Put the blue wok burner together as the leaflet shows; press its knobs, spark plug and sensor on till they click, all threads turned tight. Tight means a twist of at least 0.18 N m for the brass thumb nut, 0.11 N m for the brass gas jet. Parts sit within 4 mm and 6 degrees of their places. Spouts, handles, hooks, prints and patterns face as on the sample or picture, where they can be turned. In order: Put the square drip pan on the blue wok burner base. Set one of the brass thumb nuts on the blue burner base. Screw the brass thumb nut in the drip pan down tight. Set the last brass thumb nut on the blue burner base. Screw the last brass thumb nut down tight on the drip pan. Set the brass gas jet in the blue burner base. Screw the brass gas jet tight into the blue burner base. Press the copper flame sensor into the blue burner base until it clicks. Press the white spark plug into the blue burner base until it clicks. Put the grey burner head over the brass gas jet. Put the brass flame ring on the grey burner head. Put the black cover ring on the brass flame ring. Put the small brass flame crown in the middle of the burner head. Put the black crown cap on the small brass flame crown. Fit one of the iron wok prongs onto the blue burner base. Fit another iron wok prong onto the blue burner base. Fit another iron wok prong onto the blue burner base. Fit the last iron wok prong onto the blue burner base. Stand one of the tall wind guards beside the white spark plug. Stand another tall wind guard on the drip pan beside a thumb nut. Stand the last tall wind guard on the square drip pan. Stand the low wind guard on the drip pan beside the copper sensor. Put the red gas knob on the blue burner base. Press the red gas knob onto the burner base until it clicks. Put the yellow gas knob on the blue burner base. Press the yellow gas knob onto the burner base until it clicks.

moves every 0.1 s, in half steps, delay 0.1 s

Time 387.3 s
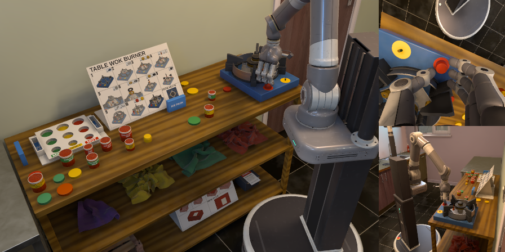C537 R593724639499600497442497419029t500473676i530523678m500525678r470525678e616593568

Rt500504500i500495500m500496500r500496500
R498500499t500504500i500495500m500496500r500496500
Rt500504500i500495500m500496500r500496500
R500500500502500501500t500504500i500495500m500496500r500496500
R500500500t500504500i500495500m500496500r500496500
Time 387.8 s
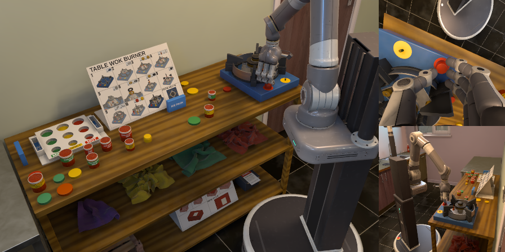C537 R593724639500600499442500419018t500478675i530516678m500520678r470519678e616592566

Rt500504500i500495500m500496500r500496500
R500506500t500504500i500495500m500496500r500496500
R500512500t500504500i500495500m500496500r500496500
R500514500t500504500i500495500m500496500r500496500
R500512500t500504500m500496500r500495500
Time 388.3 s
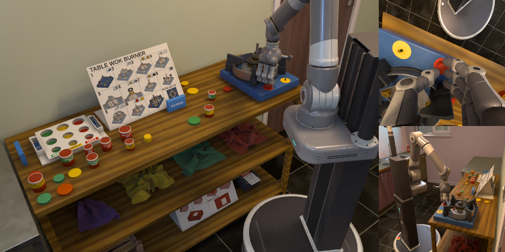C537 R593725639500600500442500419009t500483675i530510678m500515678r470514678e616592567

R500514500t500504500m500496500r500495500
R502518501t500504501r500495500
R502522501t500499500m500497501
R501526502
R501528502
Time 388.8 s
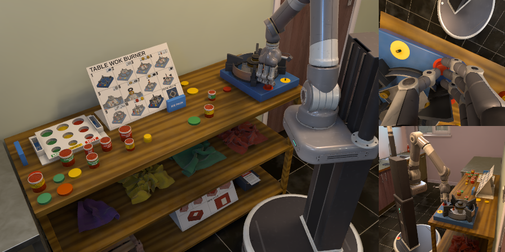C537 R593726638500600500442500419004t500485676i530507678m500512677r470507678e616593568

hold
Rt500504498i500498499m500502501r500499499
Rt500509497i500496498m500499500r500496498
R503524503t500512496i500495498m500498500r500495498
R501512502t500507497i500500499m500498501r500500499
R500498500t500499500i500509501m500501502r500509501
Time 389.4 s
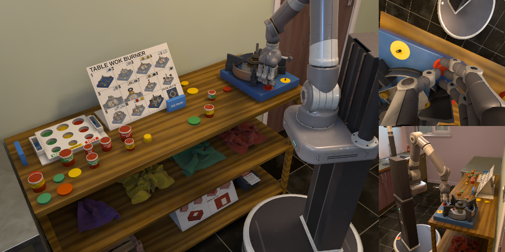C537 R593727639500600500442500419005t500486675i530503676m500514676r470503676e616593568

R500480500t500494501i500515502m500503502r500514502
R501466498t500493502m500504502r500513502
R501474498t500494501
R500490500
R499500502m500501500r500501500
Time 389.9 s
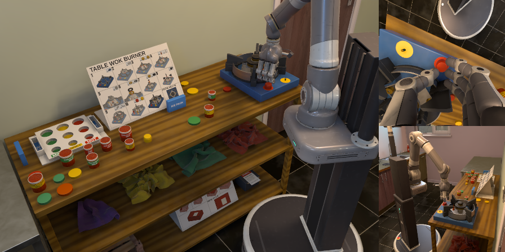C537 R593722638500600500442500419013t500481676i530517678m500517678r470518678e616592564

hold
hold
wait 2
R500502500
hold
hold
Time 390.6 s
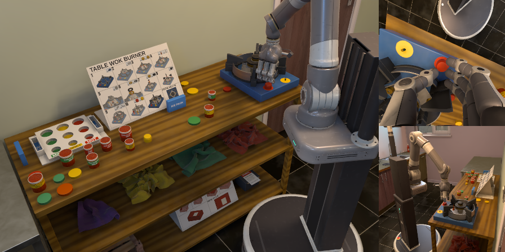C537 R593722639500600500442500419015t500480676i530518678m500518678r470518678e616592564

hold
R486502485t500492500i500509500m500508500r500508500
R468504467498500499500t500483500i500517500m500517500r500517500
R447504448
R433504438499502502500
R427506430
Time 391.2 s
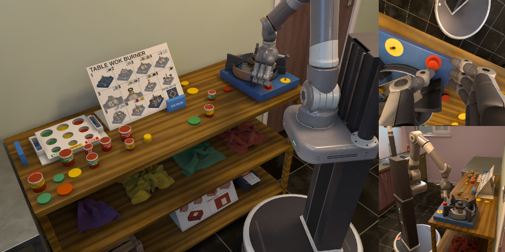C537 R586723632500600499442500419039t500468676i530531678m500531678r470531678e614591562

R426508427498502501500
R424506427
R424506429497500503500
R424506429497500503500
R423508430498502501500
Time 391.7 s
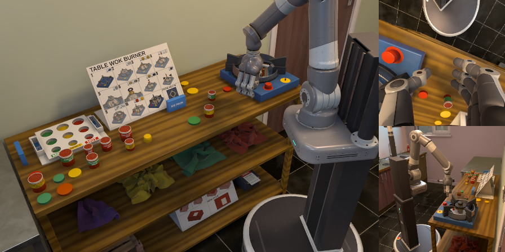C537 R565724613499600498440498420048t500463676i530535678m500535678r470535678e610590555

R420508434498502501500
R419506437
R416506441497500503500
R413506442497502503500e472510523
R413506444
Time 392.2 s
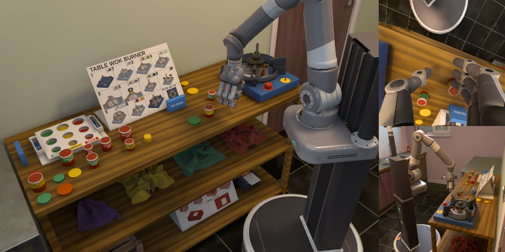C537 R542726595498600497439496421049t500463676i530535678m500535678r470535678e604591556

R411506448
R408506451497500503500
R407506455
R406506459499502504500
R403506460
